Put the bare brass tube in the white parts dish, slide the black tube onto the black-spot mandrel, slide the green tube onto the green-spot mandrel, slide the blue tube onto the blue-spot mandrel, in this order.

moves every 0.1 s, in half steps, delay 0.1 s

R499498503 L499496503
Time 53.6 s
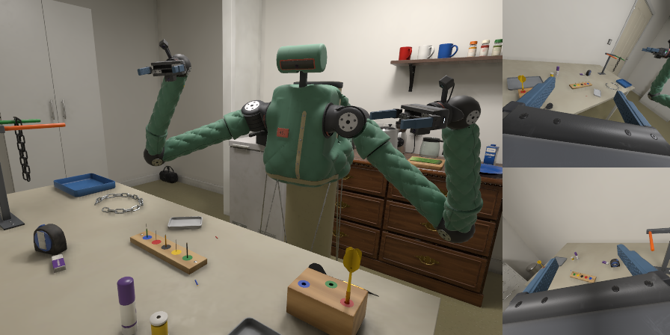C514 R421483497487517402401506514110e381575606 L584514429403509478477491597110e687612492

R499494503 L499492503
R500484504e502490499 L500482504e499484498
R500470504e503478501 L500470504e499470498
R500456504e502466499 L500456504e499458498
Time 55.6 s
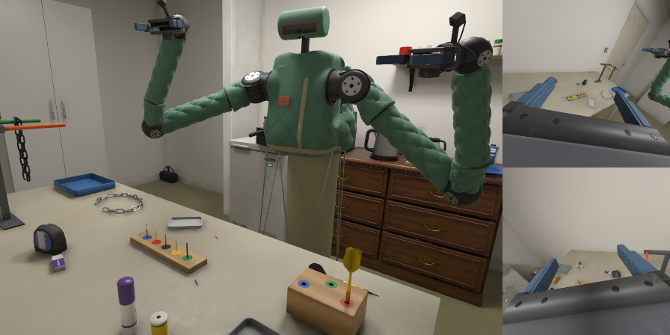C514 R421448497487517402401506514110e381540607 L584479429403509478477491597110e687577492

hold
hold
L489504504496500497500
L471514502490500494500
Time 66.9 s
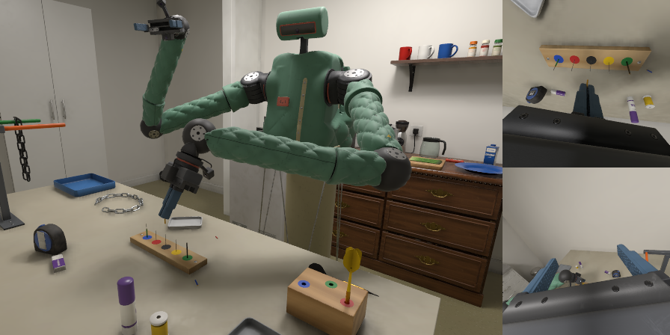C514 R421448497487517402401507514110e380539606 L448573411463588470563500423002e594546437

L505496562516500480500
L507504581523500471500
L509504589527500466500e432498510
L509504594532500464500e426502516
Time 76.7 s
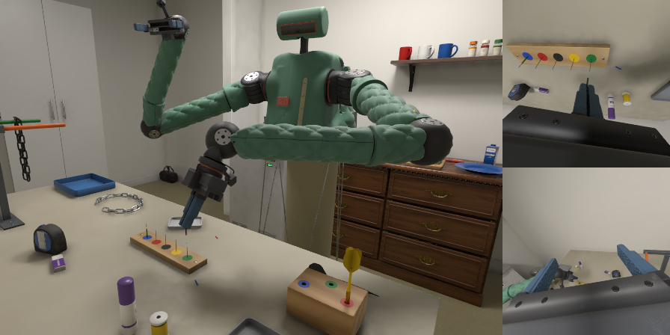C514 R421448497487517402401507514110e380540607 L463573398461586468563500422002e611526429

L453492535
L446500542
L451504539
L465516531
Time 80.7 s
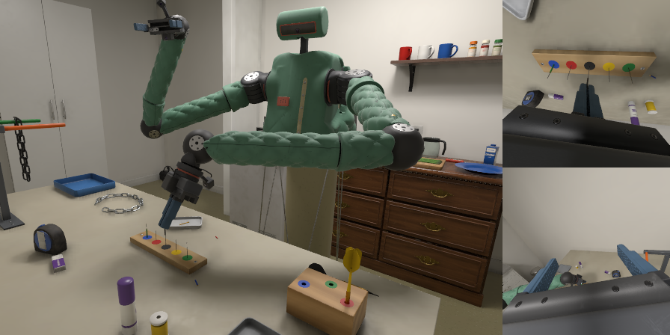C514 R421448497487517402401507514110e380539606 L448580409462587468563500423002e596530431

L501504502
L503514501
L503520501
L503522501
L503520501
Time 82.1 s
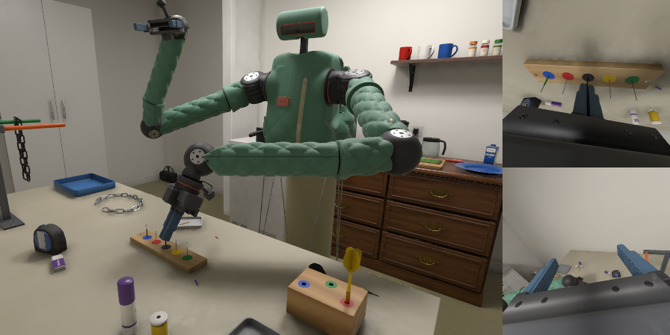C514 R420448497487517402401507514110e380539606 L448588409461586468563500423002e596533432

hold
hold
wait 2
L508480507
L516464512e502498499
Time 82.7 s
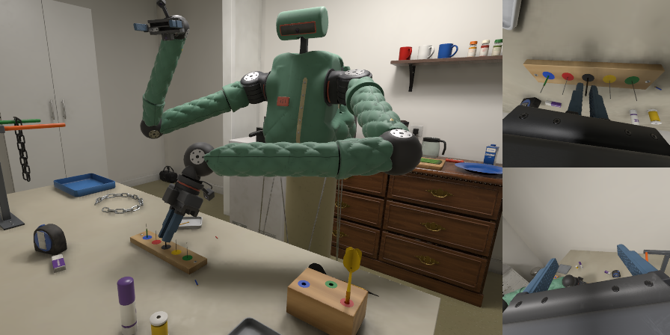C514 R420448497487517402401507514110e380539606 L448588409461586468563500423013e596533432

L520446516
L522438522
L510446526
L493464532
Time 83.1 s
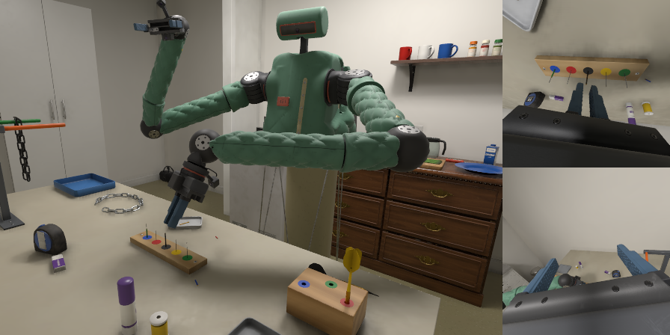C514 R421448497487517402401507514110e380539606 L451578413461586468563500423013e600530430

L465484540
L447500544
L443510541
L449518531
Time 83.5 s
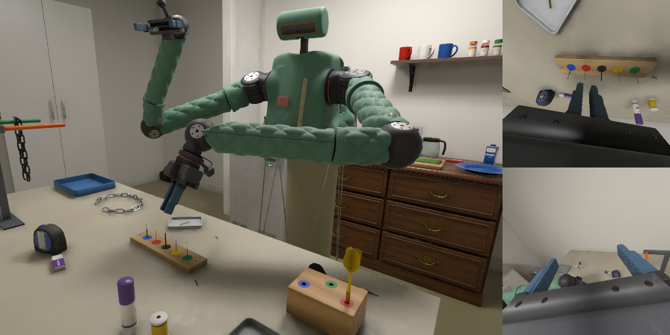C514 R421448497487517402401507514110e380540607 L447574419461586468563500422013e593529431

L460534511
L469548494
L480550488
L484546488
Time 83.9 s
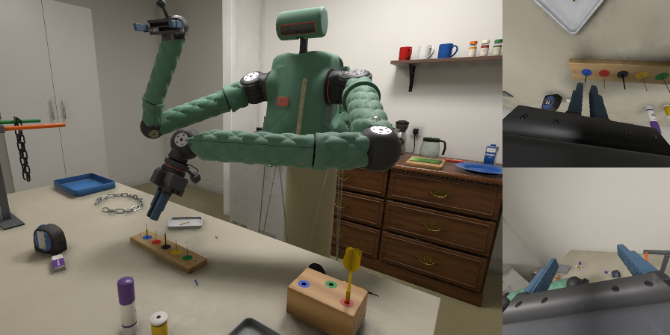C514 R420448497487517402401507514110e380539606 L435582423461587468563500423013e583532433

R504496500 L490530490e477526513
L494516494
hold
L503498501
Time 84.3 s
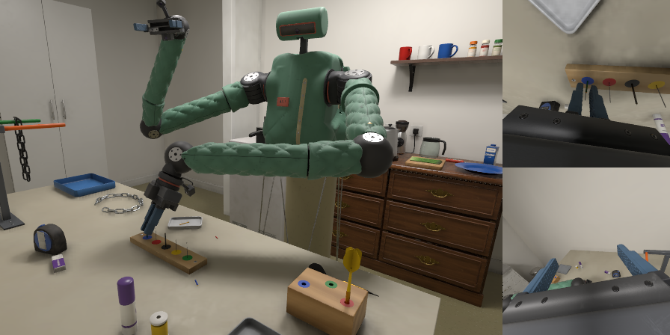C514 R420448497487517402401507514110e380539606 L432590421461587468563500422013e580537435

hold
R504498503
hold
hold
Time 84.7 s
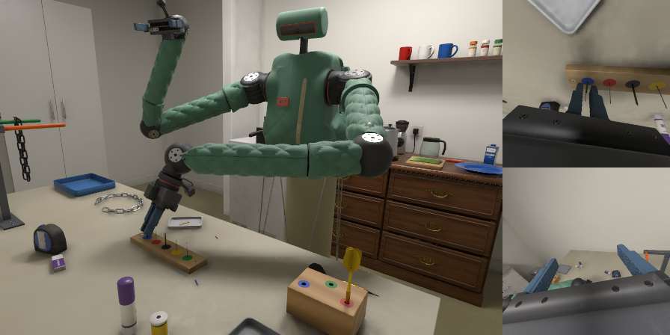C514 R421448497487517402401507514110e380539606 L432590421461586468563500422013e580537435

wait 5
L503498501500500500493
hold
R504496500
hold
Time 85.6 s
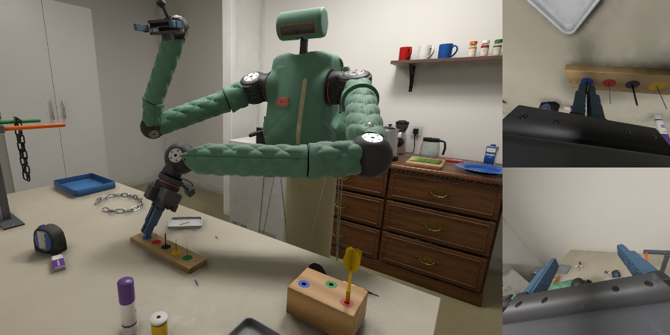C514 R420448497487517402401507514110e380540606 L432591421461587468563500423005e580537435

hold
hold
L503498501500500500497
hold
hold
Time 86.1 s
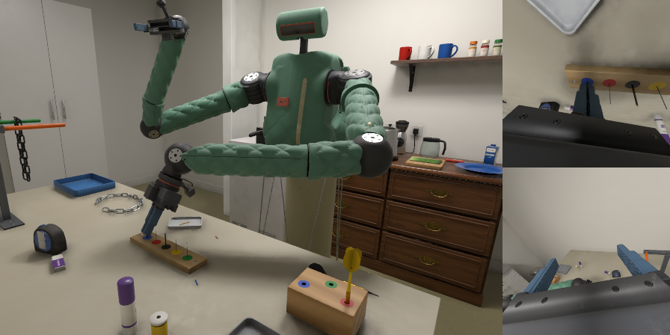C514 R421448497487517402401507514110e380539606 L432591421461587468563500423003e580537435

L503498501500500500504
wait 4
L503488501500500500490
L503476501
L503460501
L503450501
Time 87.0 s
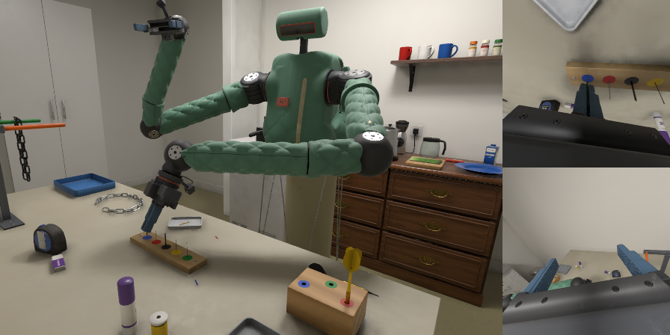C514 R420448497487517402401507514110e380540606 L432588421461587468563500423002e580536435

L503440501
L504440500
L514450492
L529466482
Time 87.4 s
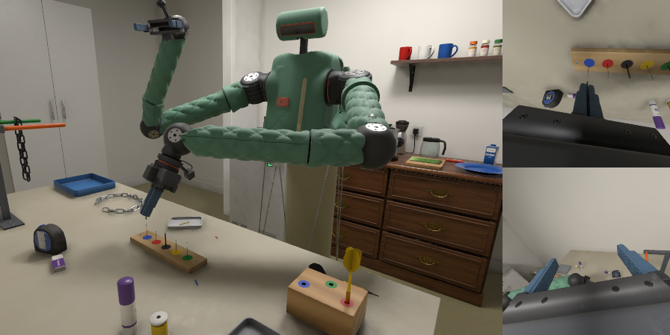C514 R421448497487517402401507514110e380539606 L432578421461587468563500423002e580530433

L553482463
L574492447
L586498440e570506493
L588500441
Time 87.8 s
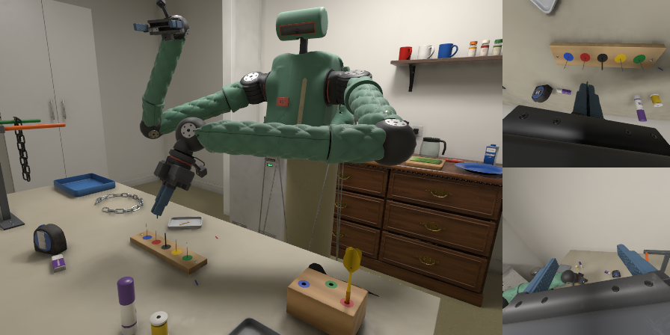C514 R421448497488517402401507514110e380539606 L445573412461587468563500423002e591527430

L582500442
L572500448
L555514462
L536526478
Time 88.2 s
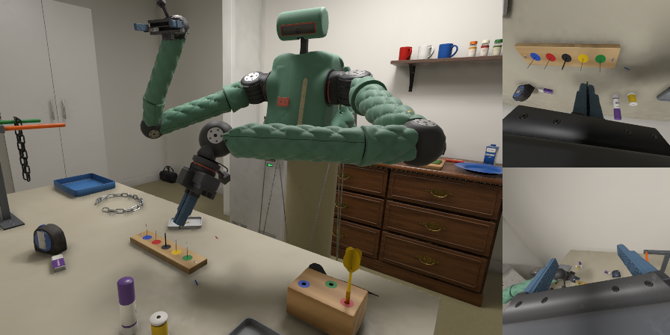C514 R421448497487517402401507514110e380540606 L461574400461587468563500422002e607526429

L519526489
R504496503 L507518496
L504510500
R504496503
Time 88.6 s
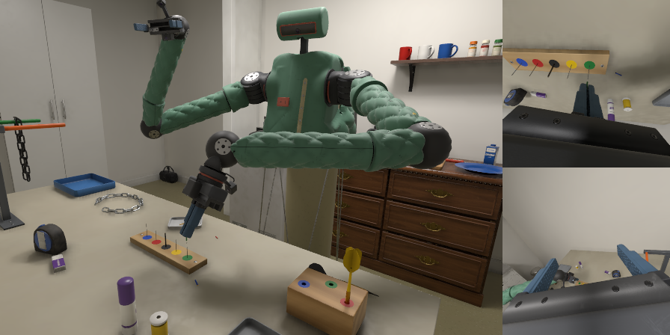C514 R421448497488517402401507514110e380540606 L464580397461587468563500422002e611528430

hold
L503496501
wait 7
L501498502
L501500502
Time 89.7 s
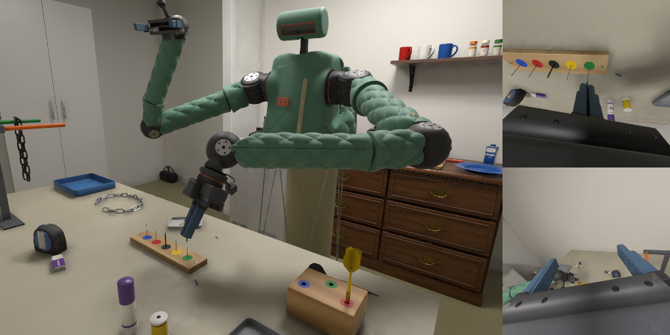C514 R421448497487517402401507514110e380540606 L464580397461587468563500422002e612528430

L501502502
L503502501
hold
hold
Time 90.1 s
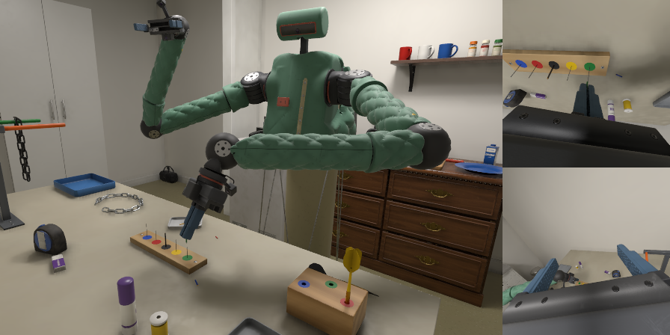C514 R421448497487517402401507514110e380540606 L464581397461587468563500423002e611529430

L503498501
hold
hold
L503498501
hold
hold
L503498501
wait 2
L503506501
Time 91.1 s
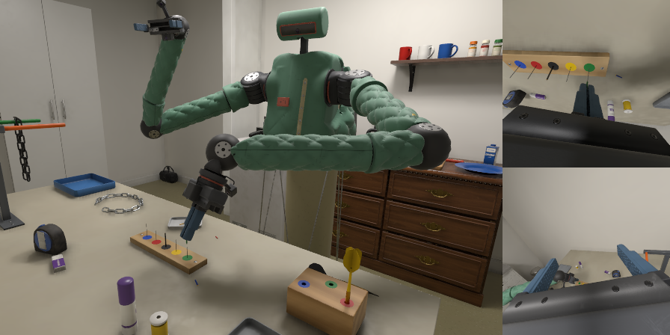C514 R421448497487517402401507514110e380540606 L464581397461587468563500423002e611529430

L503516501
L503522501
L503524501
L501524502
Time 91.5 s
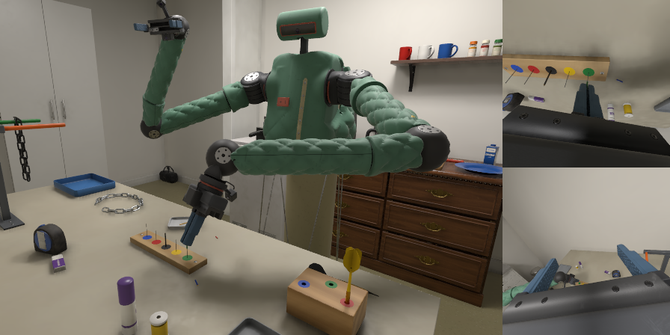C514 R421448497487517402401507514110e380540606 L464585397461587468563500423002e611530430

L501522502
L503516501
L503510501
hold
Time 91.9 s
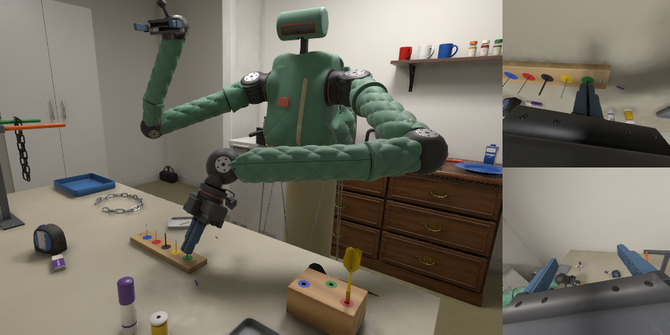C514 R421448497487517402401507514110e380540606 L464590397462587468563500423002e611533431

hold
hold
L501496502500500500511
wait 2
L503498501
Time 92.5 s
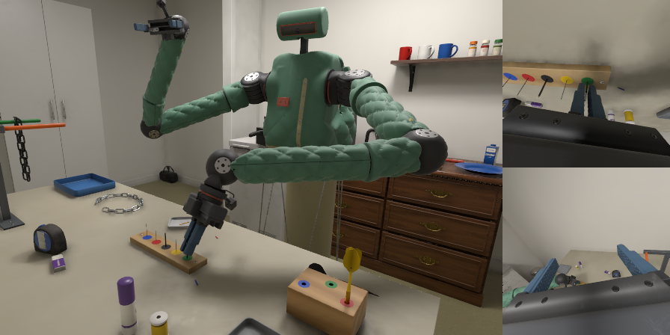C514 R421448497487517402401507514110e380540606 L464590397462587468563500423008e611533431

hold
hold
hold
L508480507
L516462512501500502500
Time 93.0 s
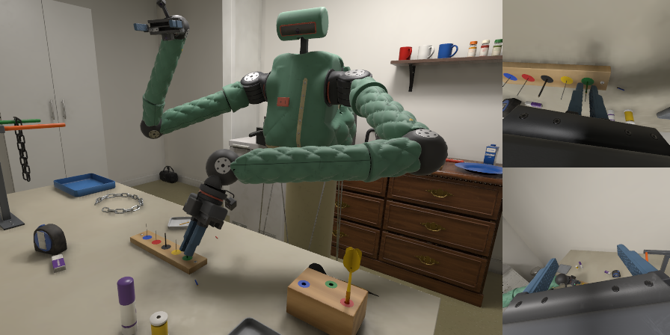C514 R421448497487517402401507514110e380540606 L464590398462587468563500423013e611533431

L523446517504498503500
L528442517509494504506
L523446508523484508500
L520460495534476511500
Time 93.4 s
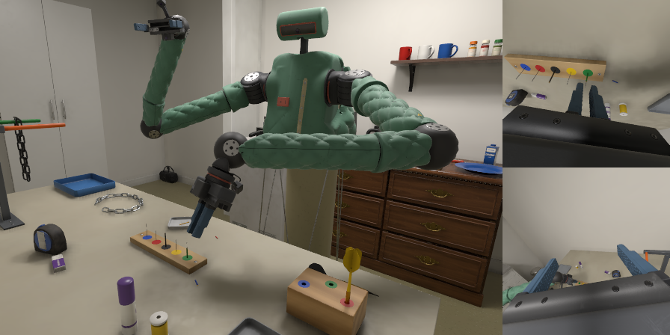C514 R421448497487517402401507514110e380540606 L469579401460587471566506425019e616529430

L518480479544468512500
L516494468551464513500
L514500464559458511500
L515500462564454508500
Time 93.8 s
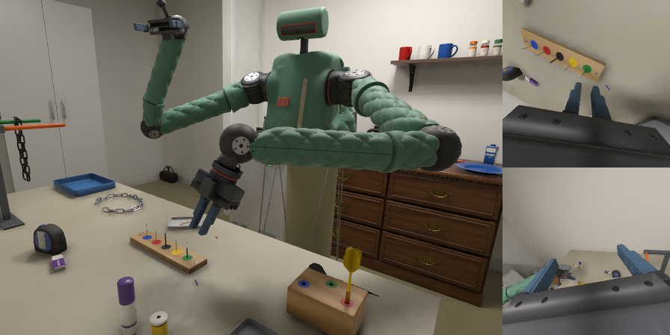C514 R421448497487517402401507514110e380540606 L472576396457590492580534451019e618530431

L515500462567454501500
L517502461569454496500
L517500461569452491500
L517502461568454487500
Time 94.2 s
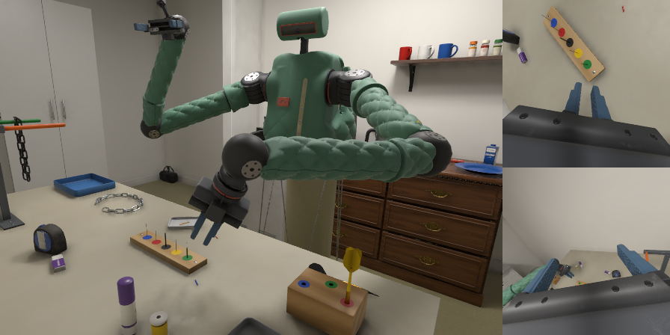C514 R421448497487517402401507514110e380540606 L475577387455586523589545504019e614534432

L516504459567458481500
L515506457566460474500
L513512463557468475500
L512520468546476479500
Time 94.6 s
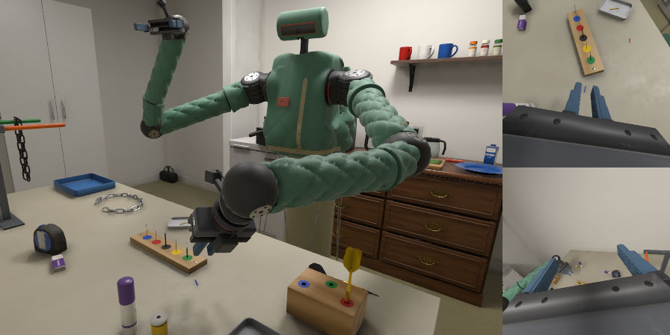C514 R421448497487517402401506514110e380540606 L477578378457577547587521545019e601535432

L505534481524486486500
L501540493509494492500
L499532503
L499522507
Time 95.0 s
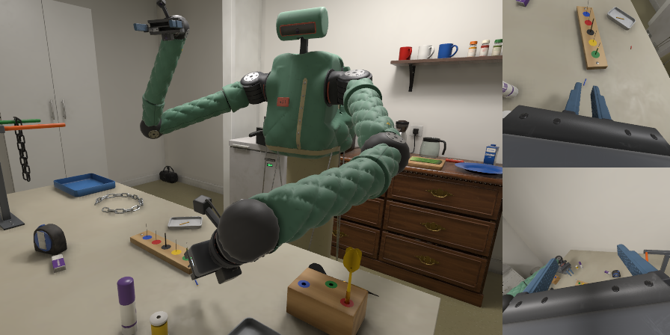C514 R421448497487517402401507514110e380539606 L478586373459569559582499558019e589535433

L500510504
hold
L501498502
hold
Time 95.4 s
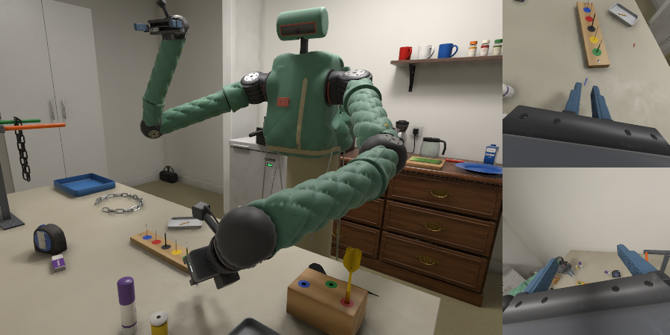C514 R421448497487517402401507514110e380539606 L478588374459569559582500558019e588536434

hold
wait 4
L499504510500498500494
L494512517
L488518523
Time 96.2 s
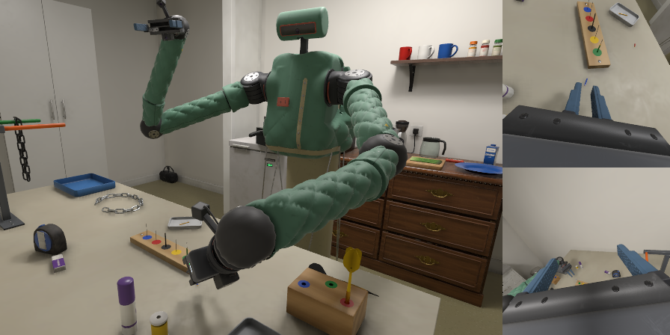C514 R421448497487517402401507514110e380540606 L477589374459570559582500558019e588537434

L484518525501498502500
L487518521
L491516517
L495512512
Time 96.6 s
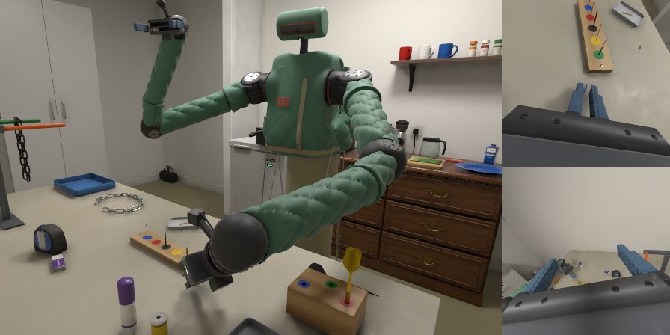C514 R421448497487517402401507514110e380540606 L474594379457569558581500559013e589540435

L501508506
hold
hold
L503500501500500500493
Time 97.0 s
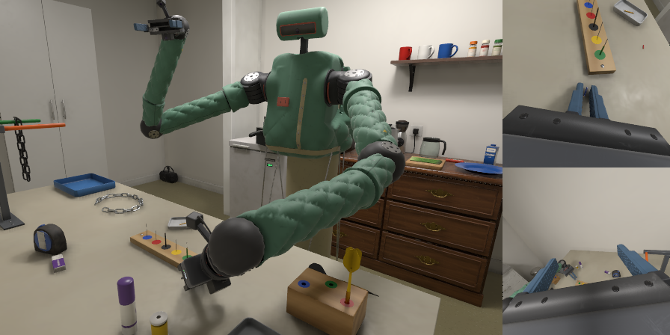C514 R421448497487517402401507514110e380540606 L473596380457569558581500559013e588542436

hold
hold
hold
hold
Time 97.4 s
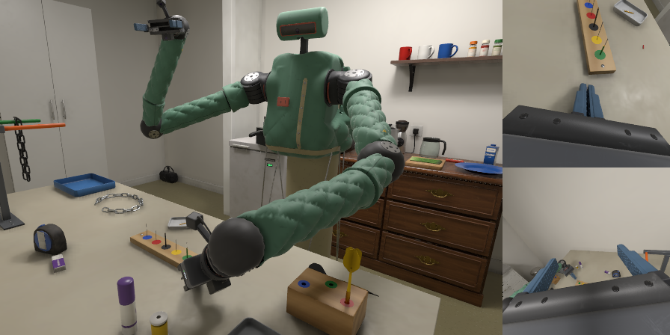C514 R421448497487517402401507514110e380540606 L473596380457569559581500559003e588541436

hold
L504500503497500499497
L503498501
hold
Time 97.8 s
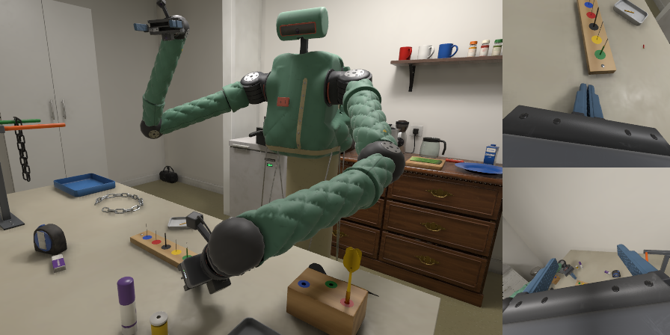C514 R421448497487517402401507514110e380540606 L473596380457569558581500559002e588541436

L503498501500500500504
hold
hold
hold
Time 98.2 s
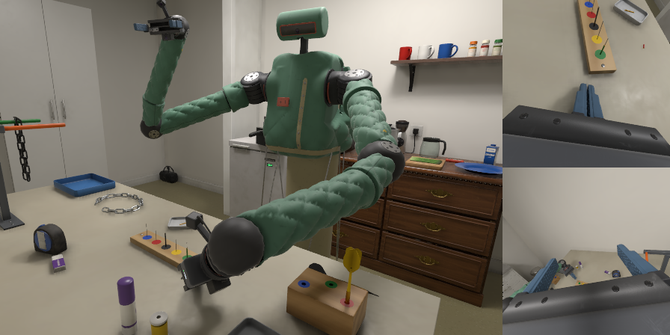C514 R421448497487517402401507514110e380540606 L473596380458569558581500559002e588541436

L504498503
hold
hold
L504480503500500500490
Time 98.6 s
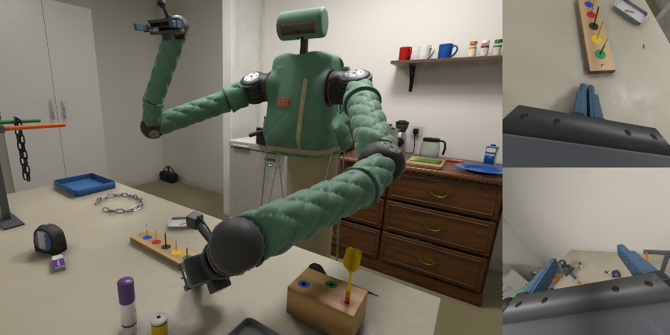C514 R421448497487517402401507514110e380540606 L473596380458569558581500559002e588541435

L504458503498500501500
L501432502491504508500
L498420505480510514500
L490422515468514520500
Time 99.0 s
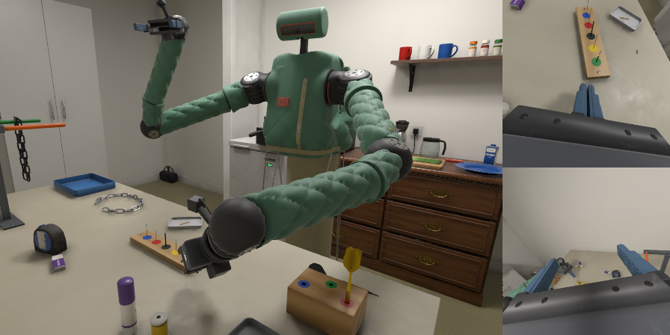C514 R421448497488517402401507514110e380540606 L473586380456571555582506557002e592539434

L481436527458518524500
L467458539448524527500
L456474548441528526500
L451488555433532524500
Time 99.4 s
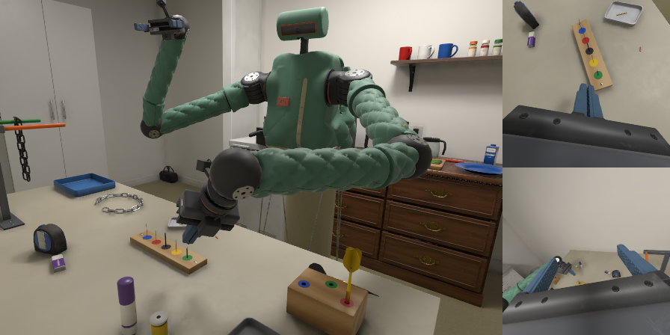C514 R421448497487517402401506514110e380540607 L468575386451578540585533540002e602536432

L450492558428536522500
L450496558423538518500
L452496557424536511500
L449496561421538503500
